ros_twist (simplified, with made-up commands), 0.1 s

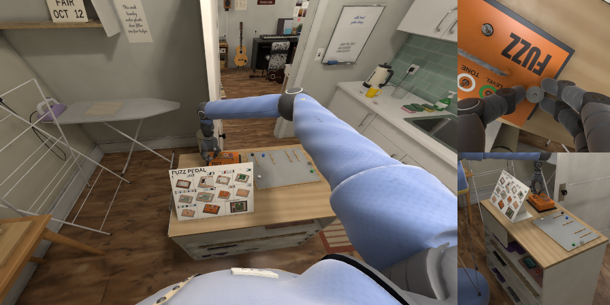R 839 16 81, 0 0 -100, -34 94 0, 19, tips 0 -22 176, 15 19 177, -15 19 178. Base. Camera 138 -14 867, 68 -9 -73, -13 -99 0

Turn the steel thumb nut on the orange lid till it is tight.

twist: {linear: {x: 0.010, y: 0.001, z: -0.001}, angular: {x: 0.02, y: 0.01, z: 1.87}}
gripper: {position: 0.022}
thumb: {thumb_x: 0.000, thumb_y: 0.000, thumb_z: 0.000}
index: {index_x: 0.000, index_y: 0.000, index_z: 0.000}
middle: {middle_x: 0.000, middle_y: 0.000, middle_z: 0.000}
cmd_vel: {linear: {x: 0.000, y: 0.000}, angular: {z: 0.00}}
